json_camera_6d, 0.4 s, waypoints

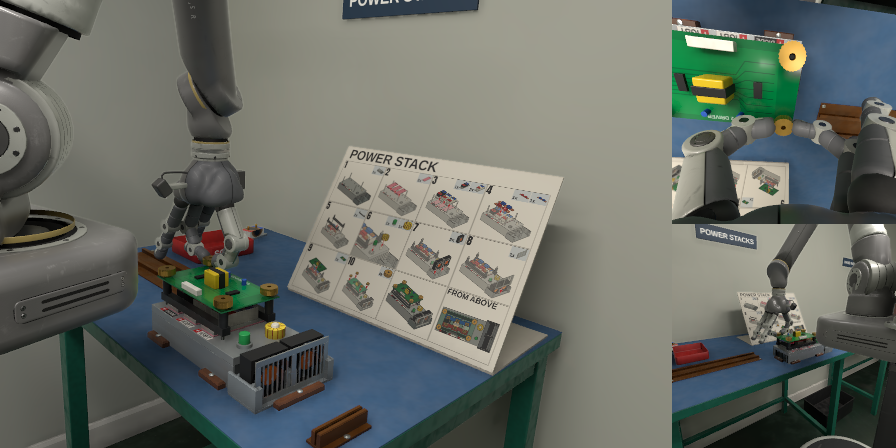R -209 65 900, -5 97 24, -74 -20 64, 18, tips 0 -23 157, 30 107 171, 0 19 160, -30 108 170. Base. Camera 391, 6 -97 -24
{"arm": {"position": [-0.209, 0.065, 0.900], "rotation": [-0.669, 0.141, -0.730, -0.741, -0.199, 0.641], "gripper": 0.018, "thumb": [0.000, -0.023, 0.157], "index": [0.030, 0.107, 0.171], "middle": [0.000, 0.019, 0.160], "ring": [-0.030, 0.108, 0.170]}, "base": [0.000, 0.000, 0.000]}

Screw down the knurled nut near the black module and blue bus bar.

{"arm": {"position": [-0.209, 0.065, 0.899], "rotation": [-0.997, -0.065, 0.036, 0.050, -0.231, 0.972], "gripper": 0.004, "thumb": [0.000, -0.017, 0.155], "index": [0.030, 0.103, 0.173], "middle": [0.000, 0.009, 0.154], "ring": [-0.030, 0.099, 0.174]}, "base": [-0.001, 0.000, 0.000]}
